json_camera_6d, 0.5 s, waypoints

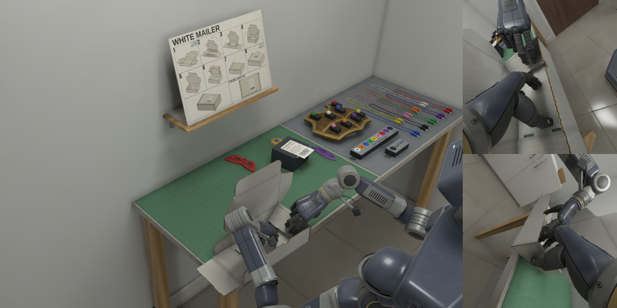R 227 239 1637, -35 58 73, -76 28 -59, 35, tips 19 33 126, 24 85 128, 0 80 131, -10 41 66, -21 39 60. L 106 315 1579, -1 80 60, -65 45 -62, 78, tips 15 0 124, 24 -93 125, 6 -93 125, -10 -40 66, -21 -39 60. Base. Camera 1952, 1 -81 -58
{"right": {"position": [0.227, 0.239, 1.637], "rotation": [0.550, 0.763, -0.341, -0.758, 0.284, -0.588], "gripper": 0.035, "thumb": [0.019, 0.033, 0.126], "index": [0.024, 0.085, 0.128], "middle": [0.000, 0.080, 0.131], "ring": [-0.010, 0.041, 0.066], "little": [-0.021, 0.039, 0.060]}, "left": {"position": [0.106, 0.315, 1.579], "rotation": [0.762, 0.392, -0.516, -0.648, 0.449, -0.616], "gripper": 0.078, "thumb": [0.015, 0.000, 0.124], "index": [0.024, -0.093, 0.125], "middle": [0.006, -0.093, 0.125], "ring": [-0.010, -0.040, 0.066], "little": [-0.021, -0.039, 0.060]}, "base": [0.000, 0.000, 0.000]}

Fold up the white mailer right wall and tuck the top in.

{"right": {"position": [0.225, 0.240, 1.639], "rotation": [0.550, 0.761, -0.343, -0.758, 0.284, -0.587], "gripper": 0.011, "thumb": [0.017, 0.055, 0.118], "index": [0.027, 0.076, 0.129], "middle": [0.002, 0.070, 0.130], "ring": [-0.010, 0.041, 0.066], "little": [-0.021, 0.039, 0.060]}, "left": {"position": [0.105, 0.329, 1.589], "rotation": [0.763, 0.379, -0.523, -0.646, 0.454, -0.614], "gripper": 0.075, "thumb": [0.013, -0.005, 0.124], "index": [0.024, -0.093, 0.126], "middle": [0.005, -0.098, 0.126], "ring": [-0.010, -0.040, 0.066], "little": [-0.021, -0.039, 0.059]}, "base": [0.000, 0.000, 0.000]}
